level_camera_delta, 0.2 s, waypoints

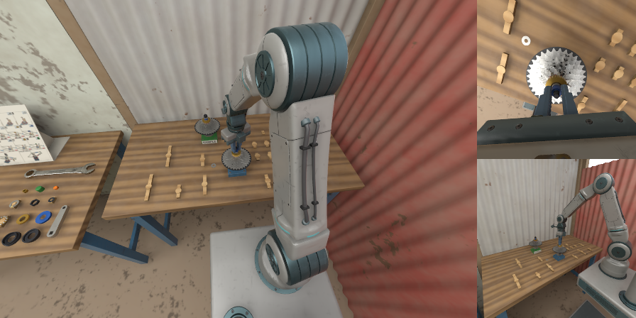R -10 566 494, 0 100 0, 81 0 58, 16. Base. Head -7 52. Camera 732, 0 79 61, 100 0 0

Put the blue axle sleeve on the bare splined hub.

R500506499500500500484 B500500500
